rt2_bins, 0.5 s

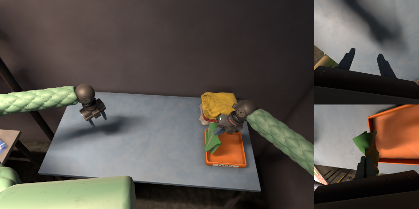R 692 -242 169, -8 40 -91, 21 -89 -41, 3. L 592 346 163, 2 -9 -100, 84 -54 6, 59. Base. Camera 58 -144 1097, 60 20 -77, 30 -95 -1

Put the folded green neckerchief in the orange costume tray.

0 131 111 119 128 128 128 242 128 128 128 128 128 128 119 128 128 128
